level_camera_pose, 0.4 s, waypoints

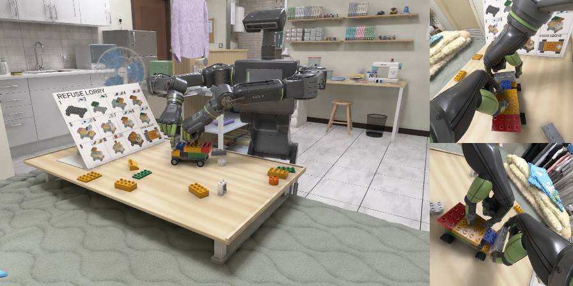R -149 335 1123, 0 100 0, -16 0 -99, 39, tips 15 10 124, 15 83 125, 6 45 63, -10 43 56, -22 42 51. L -83 329 1106, -6 93 37, 98 -1 18, 5, tips 16 -32 124, 15 -61 125, 6 -43 75, -10 -40 66, -22 -39 60. Base. Camera 529, 0 29 96, 100 0 0
R463584531500600500484500401039t500500500i500500500m500500500r500500500l500500500 L479582527494593537598499518005t500500500i500500500m500500500r500500500l500500500 B500500500

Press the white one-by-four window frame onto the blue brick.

R462585531506600500484501401023t501521497i502478497m500499500l501499501 L479584527494593536598499518007t496502501i500499500
